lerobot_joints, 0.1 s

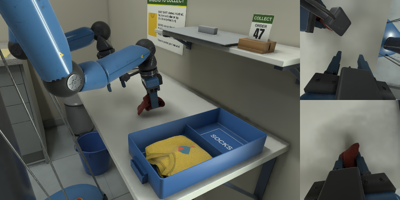R joints -35 9 90 -4 -90 37, 458 32 874, 17 4 -98, -3 -100 -4, 36. L joints -17 -22 130 7 -95 -66, 322 117 926, 19 -17 -97, -98 -12 -17, 50. Torso joints 764. Base. Camera 222 -693 1257, 26 86 -44, 96 -29 1
{"right_j1.pos": -35.1, "right_j2.pos": 9.4, "right_j3.pos": 90.5, "right_j4.pos": -3.9, "right_j5.pos": -90.4, "right_j6.pos": 36.5, "right_grip.pos": 38, "left_j1.pos": -16.6, "left_j2.pos": -22.4, "left_j3.pos": 130.5, "left_j4.pos": 6.6, "left_j5.pos": -94.8, "left_j6.pos": -66.1, "left_grip.pos": 54, "t1.pos": 763.5, "forward.pos": 0.0, "left.pos": 0.0, "turn_left.pos": 0.0}

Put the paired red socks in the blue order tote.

{"right_j1.pos": -35.1, "right_j2.pos": 9.2, "right_j3.pos": 91.4, "right_j4.pos": -4.3, "right_j5.pos": -90.8, "right_j6.pos": 35.9, "right_grip.pos": 38, "left_j1.pos": -16.7, "left_j2.pos": -22.4, "left_j3.pos": 130.5, "left_j4.pos": 6.6, "left_j5.pos": -94.7, "left_j6.pos": -66.1, "left_grip.pos": 54, "t1.pos": 763.5, "forward.pos": 0.1, "left.pos": 0.2, "turn_left.pos": 0.0}
